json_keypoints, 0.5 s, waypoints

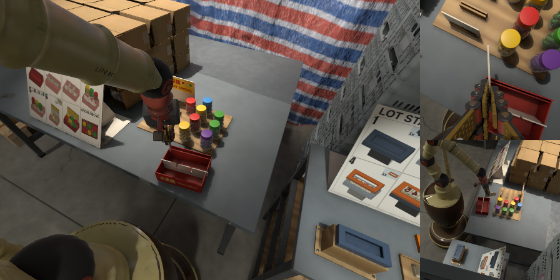R 436 107 142, 21 17 -96, 62 -79 0, 2. Base. Camera 136 -225 632, 57 33 -76, 54 -84 4
{"arm": {"points": [410.8, 87.0, 257.5, 428.8, 115.5, 141.8, 442.3, 98.3, 141.7]}, "base": [0.0, 0.0, 0.000]}

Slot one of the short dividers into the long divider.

{"arm": {"points": [353.8, 48.0, 241.8, 379.6, 67.0, 125.8, 386.0, 48.1, 125.8]}}
